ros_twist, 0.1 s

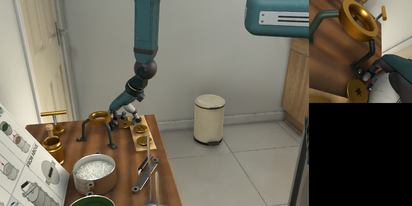R 547 40 854, -11 -11 -99, 97 20 -13, 34, tips 15 13 110, 15 80 111, 6 44 74. Base. Camera 61 868 1371, 37 -83 -41, -92 -39 -3

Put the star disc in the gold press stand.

twist: {linear: {x: 0.000, y: 0.000, z: 0.000}, angular: {x: 0.00, y: 0.00, z: 0.00}}
gripper: {position: 0.027}
thumb: {thumb_x: 0.005, thumb_y: 0.026, thumb_z: -0.022}
index: {index_x: 0.006, index_y: -0.025, index_z: -0.017}
middle: {middle_x: 0.000, middle_y: 0.000, middle_z: 0.000}
cmd_vel: {linear: {x: 0.000, y: 0.000}, angular: {z: 0.00}}
